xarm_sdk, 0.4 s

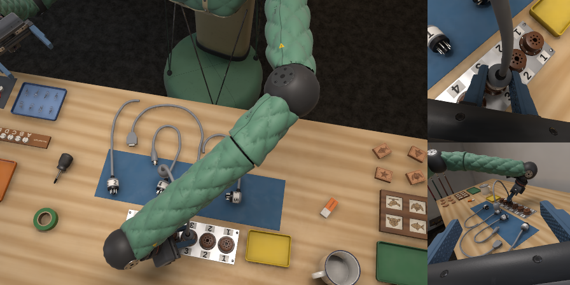R 692 -206 1083, 34 94 -7, 94 -34 0, 110. L 911 307 857, -46 47 -75, 70 72 1, 30. Camera 1019 431 1863, -35 -15 -93, -38 92 0
right.set_servo_cartesian([692.0, -206.0, 1082.7, 178.2, -85.9, 71.8])
right.set_gripper_position(850)
left.set_servo_cartesian([911.1, 306.6, 857.2, 179.0, -41.0, 136.4])
left.set_gripper_position(233)

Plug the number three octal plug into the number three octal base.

right.set_servo_cartesian([691.7, -206.3, 1082.9, 177.3, -85.9, 72.6])
left.set_servo_cartesian([910.2, 307.0, 846.4, 179.2, -40.6, 136.3])
left.set_gripper_position(0)
